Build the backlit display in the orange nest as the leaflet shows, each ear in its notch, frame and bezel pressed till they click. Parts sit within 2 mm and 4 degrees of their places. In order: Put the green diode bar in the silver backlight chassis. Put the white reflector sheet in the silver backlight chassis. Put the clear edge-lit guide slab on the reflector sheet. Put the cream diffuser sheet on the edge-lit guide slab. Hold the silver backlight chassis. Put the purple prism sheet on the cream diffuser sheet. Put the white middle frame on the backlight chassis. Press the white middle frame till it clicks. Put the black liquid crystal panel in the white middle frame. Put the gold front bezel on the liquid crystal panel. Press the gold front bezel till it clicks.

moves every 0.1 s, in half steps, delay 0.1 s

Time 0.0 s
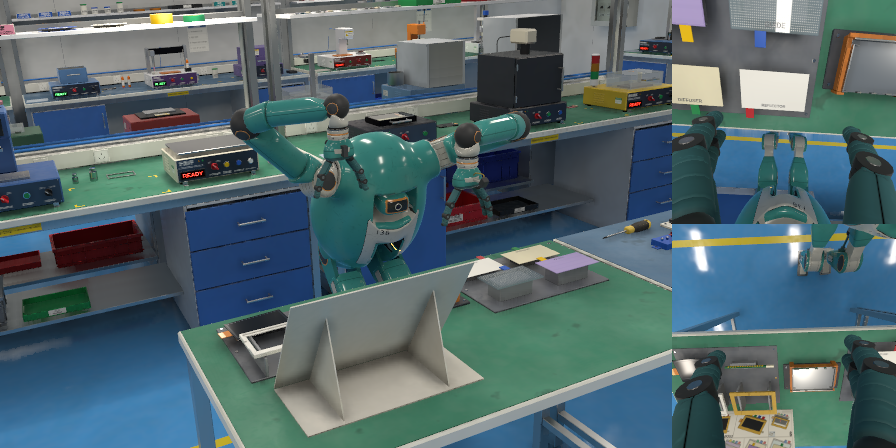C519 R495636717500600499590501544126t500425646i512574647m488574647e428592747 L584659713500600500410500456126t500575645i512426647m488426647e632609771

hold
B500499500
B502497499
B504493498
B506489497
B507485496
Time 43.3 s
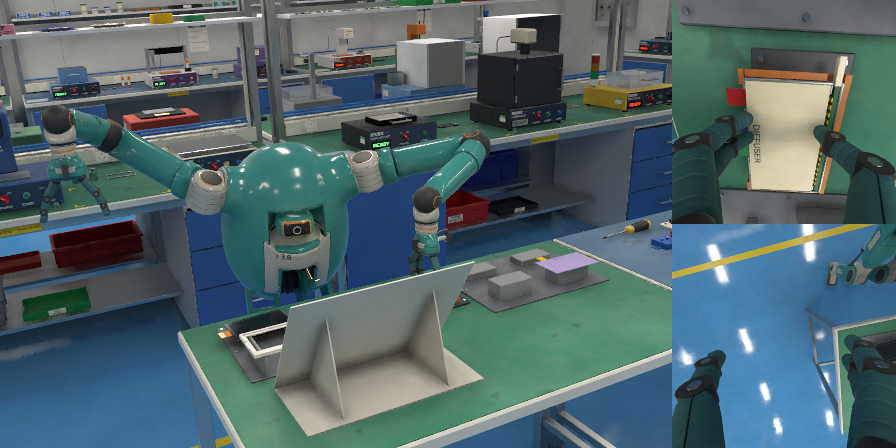C519 R329625655499600499596501527126t500425646i512574647m488574647e333591726 L551693677499600501542501409066t500542646i512458647m488458647e594615735

Lt500500499i500500499m500500499
Lt500503500i500498500m500498500
hold
Lt500503500i500498500m500498500
Li500498500m500498500
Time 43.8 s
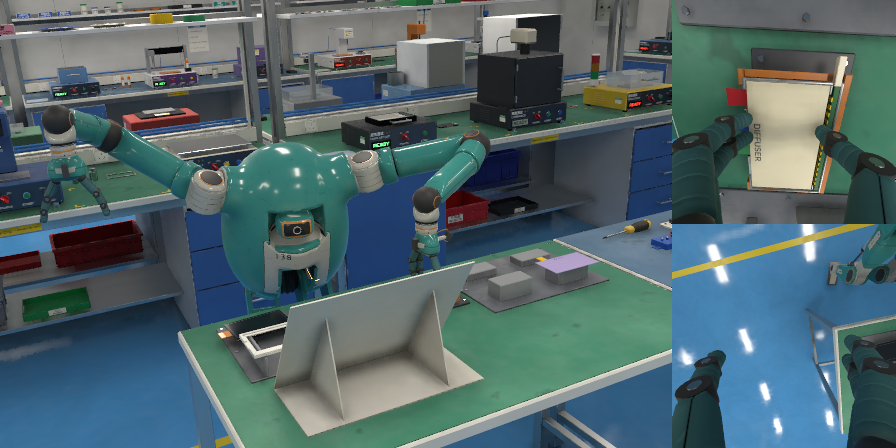C519 R329625655499600499596501527126t500425646i512574647m488574647e333591726 L551693677499600501543501409070t500545645i512457647m488457647e594615735

Li500498500m500498500
hold
L500498500i500497500m500498500
L500494500m500497500
L500490500i500498500m500499500
L500486500i500501500
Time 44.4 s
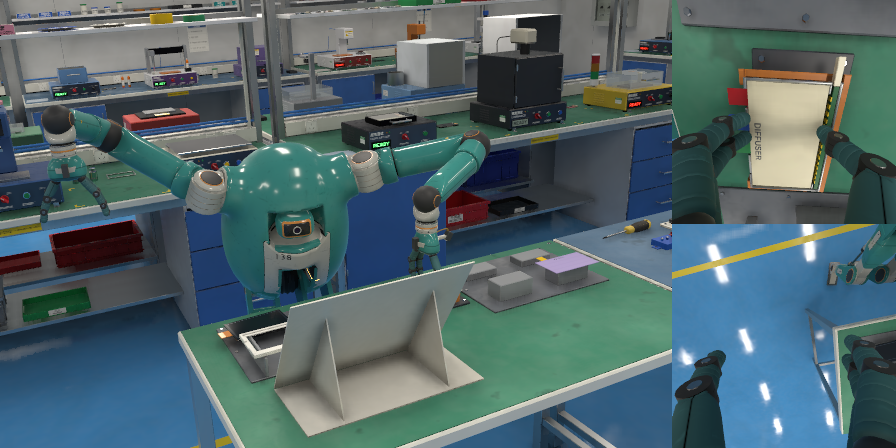C519 R329625655499600499596501527126t500425646i512574647m488574647e333591726 L551692677499600501543502410073t500545645i512455647m488455647e594615735

L500490500i500501500
hold
Lm500501500
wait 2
L504484501m500499500
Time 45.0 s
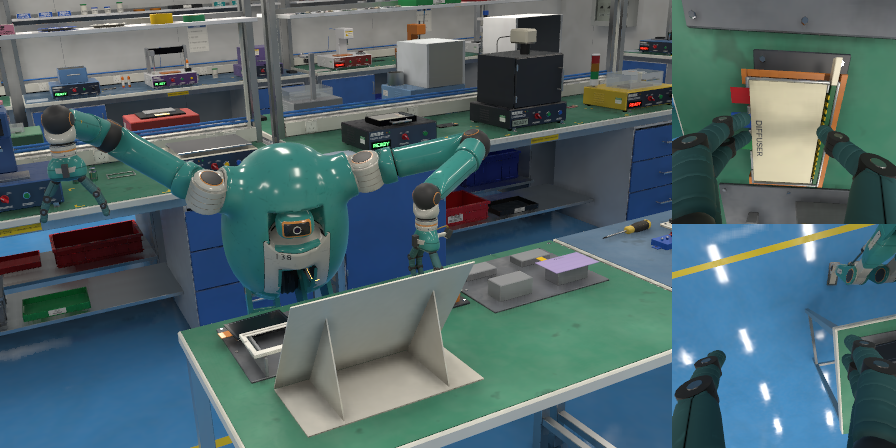C519 R329625655499600499596501527126t500425646i512574647m488574647e333591726 L551690677499600501542501409072t500545645i512456647m488456647e593614735

L513468502m500499500
L540460508
L570462515
L593470520
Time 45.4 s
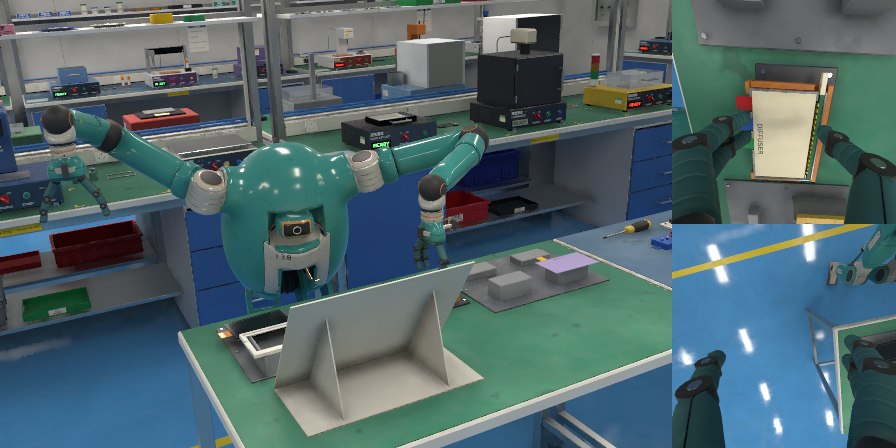C519 R329625655499600499596501527126t500425646i512574647m488574647e333591726 L557684678499600501542501409072t500545645i512456647m488455647e593612740

L604480522
L607488524
L606492522
L606496522
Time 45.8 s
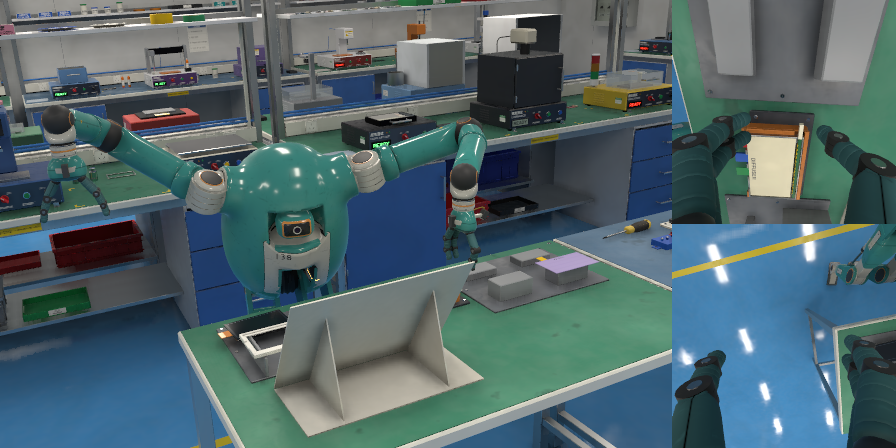C519 R329625655499600499596501527126t500425646i512574647m488574647e333591726 L579680683499600501543502410072t500545645i512456647m488455647e592609754

L609498523
L609500523e497504518
L607500524
L606500522
